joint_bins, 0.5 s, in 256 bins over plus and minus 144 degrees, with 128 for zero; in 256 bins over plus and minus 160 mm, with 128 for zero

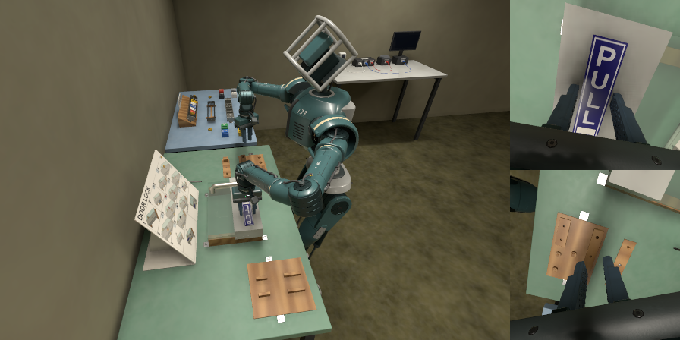R joints 87 43 -77 130 -85 99 -33, 324 -132 227, 1 0 -100, 86 51 1, 22. L joints 89 59 -107 123 80 -76 -24, 366 229 98, 0 -1 -100, 100 1 0, 42. Torso joints 435. Base. Camera 430 1019 887, -10 -80 -59, -99 13 -1

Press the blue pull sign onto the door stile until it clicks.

128 128 128 128 128 128 128 50 129 128 128 128 129 127 128 97 128 128 128 128
